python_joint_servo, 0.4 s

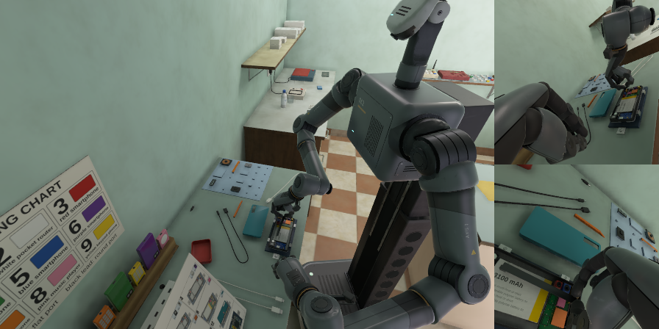R joints 29 32 -85 113 10 -101 123, 357 -38 862, -17 4 -99, 81 -57 -16, 0, tips 17 35 108, 25 55 109, 6 45 65, -13 42 58. L joints -12 35 12 90 -81 84 93, 408 284 981, 7 -43 -90, -34 84 -43, 0, tips 16 -41 123, 24 -52 124, 6 -51 124, -13 -52 121. Torso joints 797. Base. Camera 530 687 1687, -3 -80 -60, -100 6 -3
right.servo_j([0.511, 0.555, -1.480, 1.977, 0.172, -1.766, 2.144])
right.gripper.move(0.000)
right.move_thumb(0.017, 0.035, 0.108)
right.move_index(0.025, 0.055, 0.109)
right.move_middle(0.006, 0.045, 0.065)
right.move_ring(-0.013, 0.042, 0.058)
left.servo_j([-0.207, 0.604, 0.205, 1.570, -1.412, 1.473, 1.627])
left.gripper.move(0.000)
left.move_thumb(0.016, -0.041, 0.123)
left.move_index(0.024, -0.052, 0.124)
left.move_middle(0.006, -0.051, 0.124)
left.move_ring(-0.013, -0.052, 0.121)
torso.move(0.797)
base.move(0.000, 0.000, 0.000)

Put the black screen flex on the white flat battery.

right.servo_j([0.501, 0.461, -1.518, 1.915, 0.157, -1.791, 2.179])
right.move_thumb(0.018, 0.039, 0.105)
right.move_index(0.025, 0.051, 0.107)
right.move_ring(-0.013, 0.041, 0.059)
left.move_thumb(0.016, -0.043, 0.122)
left.move_index(0.024, -0.050, 0.124)
left.move_middle(0.006, -0.050, 0.124)
